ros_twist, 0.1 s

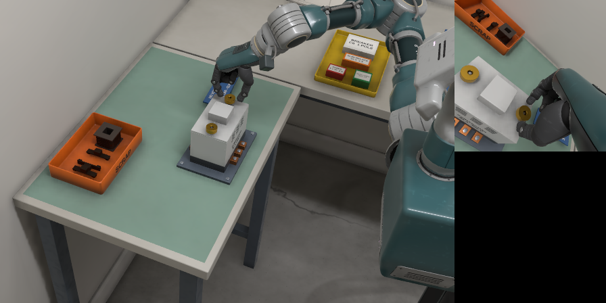R 455 -273 132, 0 0 -100, 100 -7 0, 18, tips 15 24 124, 15 70 126, 6 44 71, -10 41 63, -22 40 56. Base. Camera 294 740 977, 11 -70 -71, -97 -22 7

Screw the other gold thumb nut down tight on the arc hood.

twist: {linear: {x: -0.001, y: 0.004, z: -0.001}, angular: {x: 0.00, y: -0.03, z: 1.77}}
gripper: {position: 0.017}
thumb: {thumb_x: 0.000, thumb_y: 0.000, thumb_z: 0.000}
index: {index_x: 0.000, index_y: 0.000, index_z: 0.000}
middle: {middle_x: 0.003, middle_y: -0.003, middle_z: 0.013}
ring: {ring_x: 0.000, ring_y: 0.000, ring_z: 0.000}
little: {little_x: -0.003, little_y: 0.001, little_z: 0.015}
cmd_vel: {linear: {x: 0.000, y: 0.000}, angular: {z: 0.00}}
